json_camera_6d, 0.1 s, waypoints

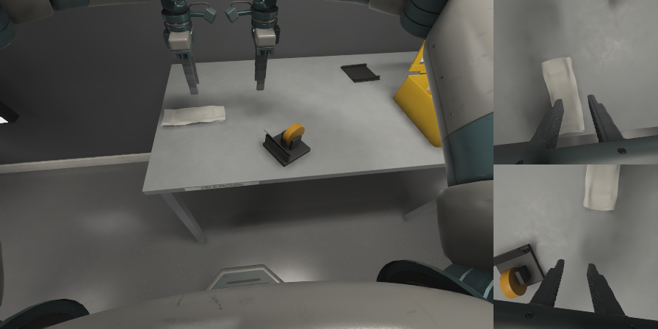R 42 -279 642, -1 55 84, -10 -83 55, 42. L -173 -262 630, 0 55 84, 10 83 -55, 45. Base. Head -6 54. Camera 1385, 0 -58 -82
{"right": {"position": [0.042, -0.279, 0.642], "rotation": [-0.995, 0.077, -0.059, -0.097, -0.832, 0.546], "gripper": 0.042}, "left": {"position": [-0.173, -0.262, 0.630], "rotation": [0.995, -0.080, 0.058, 0.099, 0.832, -0.546], "gripper": 0.045}, "base": [0.000, 0.000, 0.000], "head": [-0.099, 0.949]}

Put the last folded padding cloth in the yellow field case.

{"right": {"position": [0.043, -0.279, 0.643], "rotation": [-0.995, 0.077, -0.060, -0.097, -0.832, 0.546], "gripper": 0.042}, "left": {"position": [-0.172, -0.263, 0.630], "rotation": [0.995, -0.078, 0.062, 0.099, 0.833, -0.544], "gripper": 0.045}, "base": [0.004, 0.040, 0.000], "head": [-0.099, 0.949]}
